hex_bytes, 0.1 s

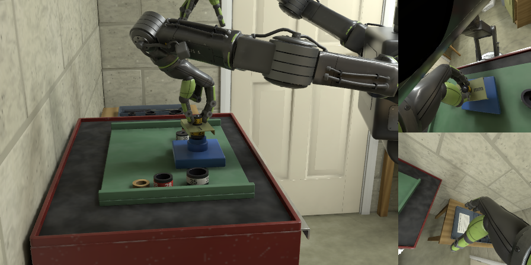R 11 159 1495, 0 100 0, -99 0 17, 96, tips 15 -12 123, 21 106 124, 4 106 125, -13 107 122, -28 104 102. L -6 321 1055, -1 100 0, -85 -1 -53, 14, tips 14 -32 124, 24 -61 125, 6 -62 125, -10 -43 56, -22 -42 51. Base. Camera 431, 0 32 95, 100 0 0

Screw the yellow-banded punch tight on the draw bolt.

8008008008008008000008008008008008008008008008008008008008008008008008008008058027C7FFF80D84081A80A7D48048007DA80D800800800800800800800800800
